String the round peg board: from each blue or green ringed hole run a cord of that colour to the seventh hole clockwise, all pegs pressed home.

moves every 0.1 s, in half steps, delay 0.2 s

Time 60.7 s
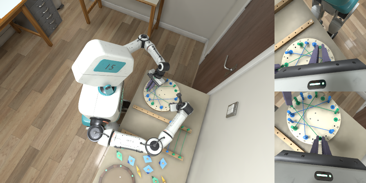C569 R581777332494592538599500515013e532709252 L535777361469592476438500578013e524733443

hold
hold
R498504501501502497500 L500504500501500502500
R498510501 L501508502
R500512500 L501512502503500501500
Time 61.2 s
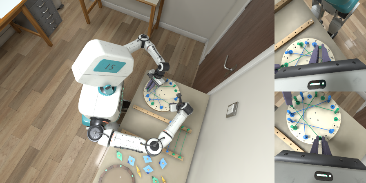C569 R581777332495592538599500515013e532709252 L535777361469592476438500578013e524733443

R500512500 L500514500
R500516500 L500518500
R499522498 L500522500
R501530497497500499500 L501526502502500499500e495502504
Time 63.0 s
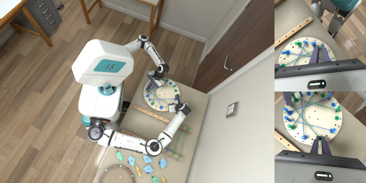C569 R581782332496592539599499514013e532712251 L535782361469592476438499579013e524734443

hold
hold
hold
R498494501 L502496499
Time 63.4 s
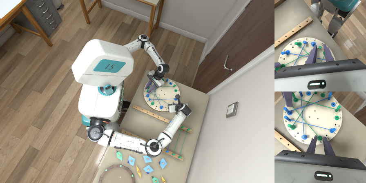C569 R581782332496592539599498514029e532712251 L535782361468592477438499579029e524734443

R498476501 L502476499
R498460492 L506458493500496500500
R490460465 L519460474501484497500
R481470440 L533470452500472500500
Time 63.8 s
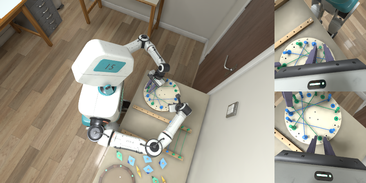C569 R581777331496592539599498514029e532709250 L536777360469592476437499578029e525733442

R477482427 L539482442500466500500
R479492426 L541494441500464500500
R477498427 L542498443499464498500
R477500427499500503500 L540500444499466498500
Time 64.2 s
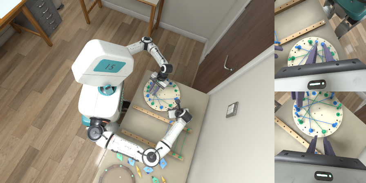C569 R576772316496592539599498514029e526706236 L543772349475592470420498560029e531732435

R479500426 L539500442499466498500
R479502426 L541500441500464500500
R477502427 L542500443500464500500
R477500427 L540502444499466498500e521494464
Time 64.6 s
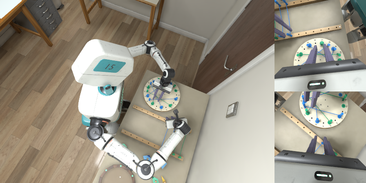C569 R571772300496592539599499514029e519707223 L552772336484592464407499537029e537733427

R479500426 L542500443499466498500
R478500424 L542498443499464498500
R479500426 L539500442499464498500
R477500427 L539500442499466498500
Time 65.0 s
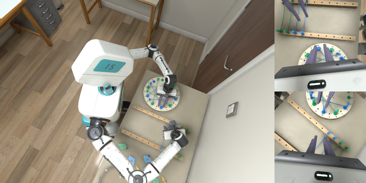C569 R567772283496592539599499514029e509708213 L561772323495592462401499511029e542732417

R477500427 L540500444499466498500
R479502426 L542500443499464498500
R479504426499500503500 L542504443499464498500
R478510429e460502476 L538510445499466498500
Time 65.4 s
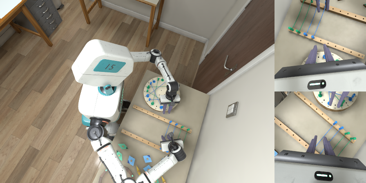C569 R562772267496592539599499514029e498709205 L570772310505592462401499484029e545731405

R481526436e465502481 L535524451499470498500
R485540448 L528538461499476498500
R491544471 L517544479500486500500
R498538492 L506536493e496510495
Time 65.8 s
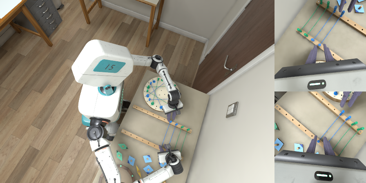C569 R557778253495592539599500514029e491710200 L578778299514592464407500462029e547732394

R500520500 L500522500
R501506502
hold
hold
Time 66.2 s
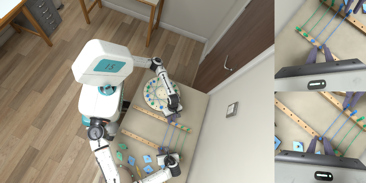C569 R557783252495592539599500514029e490711200 L579783298515592464408500460029e546734393

R500500500500500500471 L500500500500500500471
hold
hold
hold
hold
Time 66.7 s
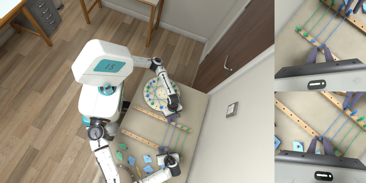C569 R557783252495592539599500514013e491711200 L579783298515592464408500460029e546734393

hold
hold
R500486500 L500486500
R500462500 L500462500
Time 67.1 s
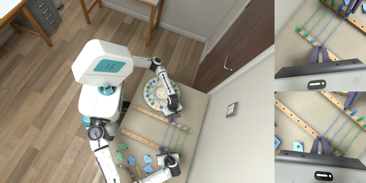C569 R557783252495592539599500514013e491711200 L578783298515592464408500460013e546734393

R501442513 L501442513
R505432531 L502434532
R511446557 L505446559
R516470581 L508470584
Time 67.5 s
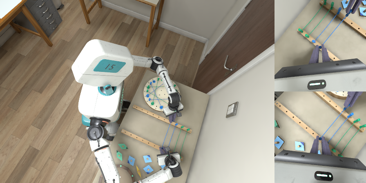C569 R557774254495592539599500514013e491708201 L579774300515592464408500460013e547729395

R520490595 L509490600
R520498599 L509500604
R520500599 L510500601e472498586
R519500597 L510500601
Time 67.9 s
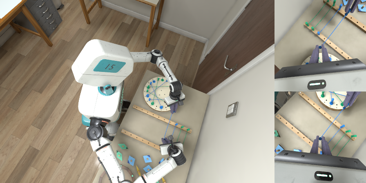C569 R561768272494592538599500514013e502706208 L580768319516592464408500460013e544729413

R519500597 L510500601
R519500597 L508502602
R520500595 L510500601
R520500595 L510500601
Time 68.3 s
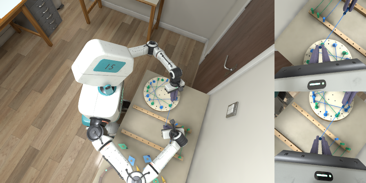C569 R565768294494592538599501514013e515705219 L583768342515592464408500460013e535729431

R520500595 L510502601
R517502594 L510504601
R516514587 L509514595
R516530577 L508528584e459494539
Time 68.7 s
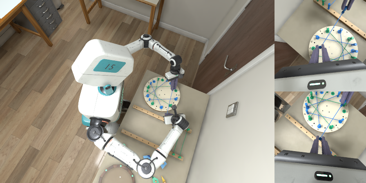C569 R569768315494592539599501514013e525704234 L585768365515592464408500460013e525728444

R510540550 L506538557502500499500
R505540520 L503542525
R501530502 L500530504
L499514498
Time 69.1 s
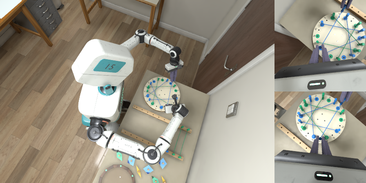C569 R572774329494592538599500514013e530708244 L586774380515592464408500461013e518728450

L500502500
L500500500
R501500497
hold
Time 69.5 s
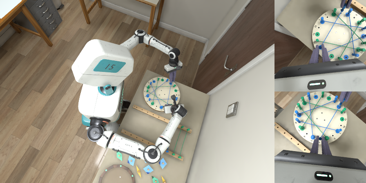C569 R572777329495592539599500514013e530709243 L586777380516592464408500460013e518729450

hold
R497504499 L500504500
R497510499499498503500 L500510500499500498500
R500514500 L500512500
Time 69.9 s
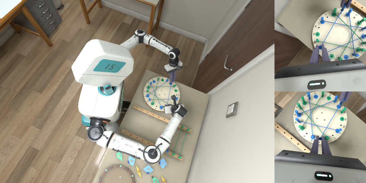C569 R572777328495592539599500514013e530709243 L586777380516592464408500460013e518729450

R500514500500500500500 L500514500
R500516500 L500516500
R499524498 L500522500503500501500
R499530498496500502500 L501532502
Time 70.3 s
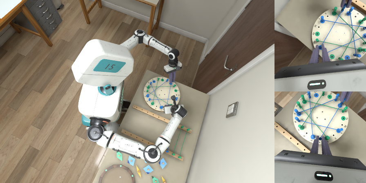C569 R572780328494592539599500514013e530710243 L586780380517592464408501460013e517729450

R499534498 L499534503503500503500
R499534498496500500500 L500534504
R499530498 L500530504
R499512498497500503500 L500520504502500504500
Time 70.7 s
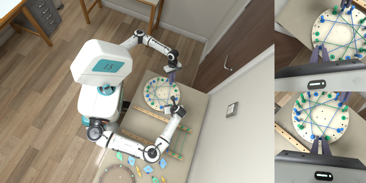C569 R572782329495592539599499514013e530711244 L586781380518592464408502461013e517730450

R499502498 L499510503
R499500498499498503500 L499508503
hold
hold
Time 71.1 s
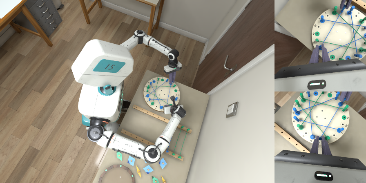C569 R572782329494592539599501514013e530711244 L587781380517592464408501461013e517730450

L499504503497500499500
L499502503494500496500
L499508503
L501518502
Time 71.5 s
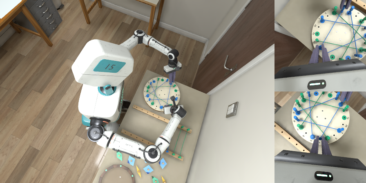C569 R572782329494592539599500515013e530711244 L586781380518590461408501461013e515730452

L501528502503500503500
L499536503505500502500
L497538503
L498534505
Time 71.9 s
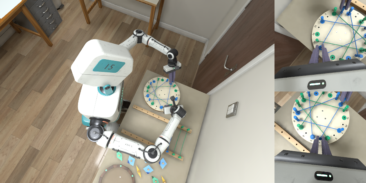C569 R572782329494592539599500515013e530711244 L587781380519590461408502461013e515730452

L498518505503500503500
L500506504501500502500
L499502503
hold
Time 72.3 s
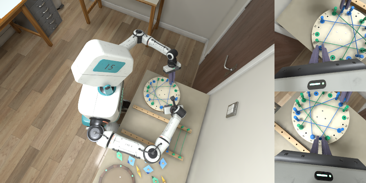C569 R572782329494592539599500515013e530711244 L587782380518590460408502461013e515731452

hold
R499500498498500501516 L499502503503500501516
hold
hold
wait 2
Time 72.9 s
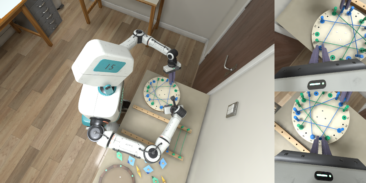C569 R572782328494592539599501515021e530711244 L587782380518590461408502461018e515731452

L500500500500500500500
R499488503 L501486497
R501470506 L502462495
R500468509 L503460492
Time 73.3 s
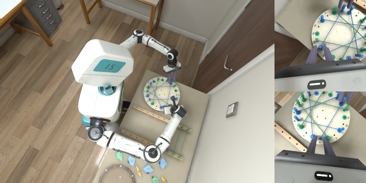C569 R572781329493592538599501515029e530711244 L587781380518590461408501461029e515730452

R499486507 L503482492
R499500507
hold
R500500500 L500500500
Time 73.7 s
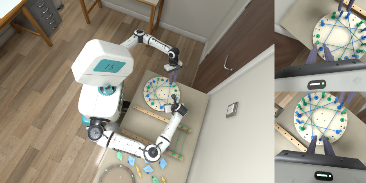C569 R572777330493592538599501515029e530709245 L587776378518590461408501461029e517729451

L500500500500500500472
hold
hold
hold
hold
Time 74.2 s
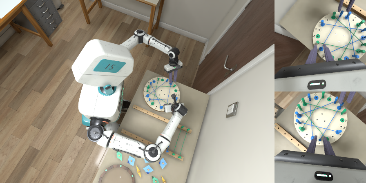C569 R572777330493592538599501515029e530709245 L587776378518590461408501461018e517729451

hold
L500502500
L500512500
L500524500
L500528500501500502500
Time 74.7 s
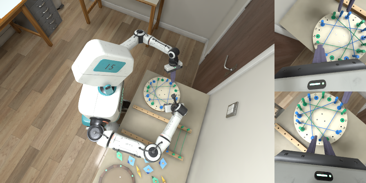C569 R572777330493592538599501515029e530709245 L587776378518590461408502461000e517730451

L498530501
L498532501
hold
hold
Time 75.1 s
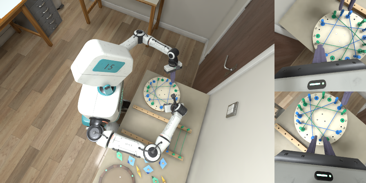C569 R571777330494592538599501515029e530709245 L587777378519590461408502461000e517730451

hold
hold
R505502502
L498532501503500503500
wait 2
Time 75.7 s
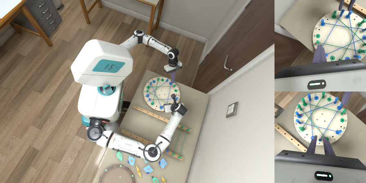C569 R572777330494592538599501515029e530709245 L587777378519590461408503461000e517730451

L496520502
L495512503
L496514502
L498520501
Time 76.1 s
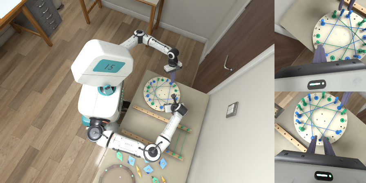C569 R572777330493592538599501515029e530709245 L587777379518590461408502461000e517730451

L498526501e498500501
L498534501e498500501
L496536502
R503504501
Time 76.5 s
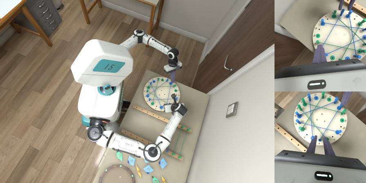C569 R572777330494592538599501515029e530709245 L587777379519590461408503461000e516729451

L496536502503500505500
hold
hold
hold
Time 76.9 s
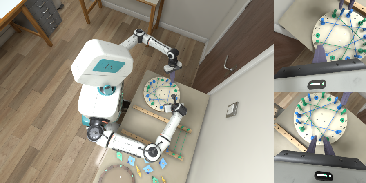C569 R572777330494592538599501515029e530709245 L587778379519590461408502461000e516729451

L498514501
L496502500501500502500
L496506500
L497512499
L498520501501500502500
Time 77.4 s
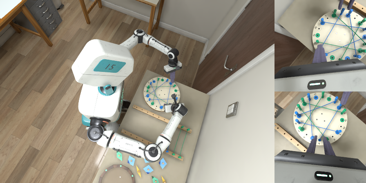C569 R572777330493592538599501515029e530709245 L587778379519590461408502461000e516729451

L498526501
hold
hold
hold
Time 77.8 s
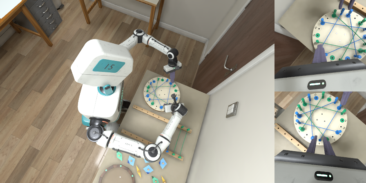C569 R572777330494592538599501515029e530709245 L587778379519590461408503461000e516729451

hold
R502498499 L497504499
R503492492502502499500 L498484492
R500482462504504500500 L499468461501504502500
R495474427506506499500 L502462424501508502500
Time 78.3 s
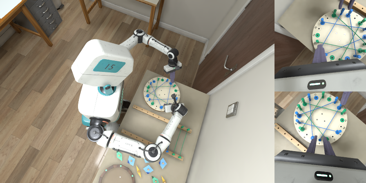C569 R572776330494592539599501514029e530708244 L587778378518591462408501461000e517729451

R496482407509508500500 L504478403503508501500
R497494402509508500500e453500418 L504492399502508499528
R495500403509508500500 L505500401500508500500e553502438
R495500403509508500500 L504500399500508500500
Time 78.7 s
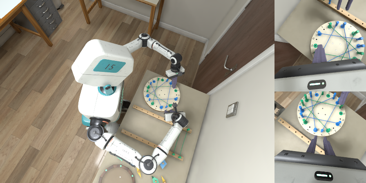C569 R571773311497589545600500508029e521708227 L587772359515591462406501466000e529730439

R496502401508510503500 L503500397500510500500
R496502401507510501500 L504500399500510500500
R494500401509508500500 L504500399500508500500
R494500401509508500500 L504500399500508500500
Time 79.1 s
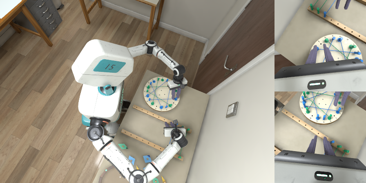C569 R570772289500586551600499501029e508710212 L588772337511591461404501473028e539730423

R498500402509508500500 L504500399500508500500
R497502402507508501500 L504500399500508500500
R496504401507508501500 L504502399500510500500
R496508405509508500500 L503508402500508500500e512486411
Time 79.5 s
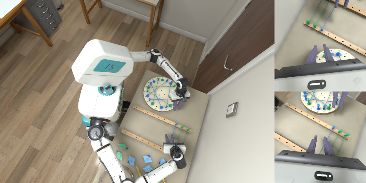C569 R569772267504582556600499495029e496713203 L588772314508592461402500479028e546729403

R495524418507508501500 L502524415502506499500
R496540434504506500500 L502538433499506498500
R498546463 L503544463
R501540488500502500500 L502540490
